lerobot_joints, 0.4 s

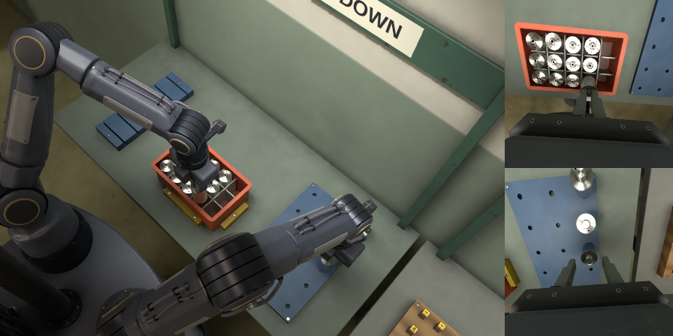R joints 5 27 -14 90 -15 58 -10, 476 -364 101, 0 0 -100, 0 -100 0, 50. L joints -13 39 41 99 -39 72 69, 373 -34 155, 0 0 -100, -1 -100 0, 9. Torso joints 510. Base. Camera 79 -458 1138, 37 32 -87, 69 -72 3
{"right_j1.pos": 4.9, "right_j2.pos": 27.1, "right_j3.pos": -14.2, "right_j4.pos": 90.2, "right_j5.pos": -15.1, "right_j6.pos": 58.0, "right_j7.pos": -9.9, "right_grip.pos": 45, "left_j1.pos": -12.8, "left_j2.pos": 39.2, "left_j3.pos": 40.6, "left_j4.pos": 98.8, "left_j5.pos": -39.2, "left_j6.pos": 72.0, "left_j7.pos": 69.4, "left_grip.pos": 8, "t1.pos": 510.5, "forward.pos": 0.0, "left.pos": 0.0, "turn_left.pos": 0.0}

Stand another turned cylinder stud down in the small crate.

{"right_j1.pos": 6.8, "right_j2.pos": 31.1, "right_j3.pos": -14.4, "right_j4.pos": 92.0, "right_j5.pos": -14.9, "right_j6.pos": 52.1, "right_j7.pos": -10.0, "right_grip.pos": 45, "left_j1.pos": -13.2, "left_j2.pos": 42.4, "left_j3.pos": 37.6, "left_j4.pos": 101.7, "left_j5.pos": -42.3, "left_j6.pos": 66.8, "left_j7.pos": 71.6, "left_grip.pos": 0, "t1.pos": 510.6, "forward.pos": 0.0, "left.pos": 0.1, "turn_left.pos": 0.0}
